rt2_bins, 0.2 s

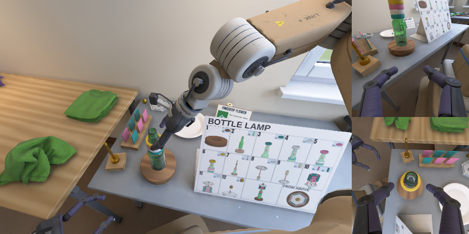R 373 -67 234, 28 45 -85, 85 -53 0, 71, tips 0 -44 146, 0 43 147. L 273 146 78, 28 -88 -38, -95 -31 1, 55, tips 0 36 146, 0 -36 147. Base. Head -20 45. Camera 106 -26 578, 66 -24 -71, -34 -94 0

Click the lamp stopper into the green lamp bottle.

0 126 124 136 128 128 128 112 128 128 128 128 128 128 166 135 129 136 131 163 143 128 128 128 128 128 128 128 128 128 128 128
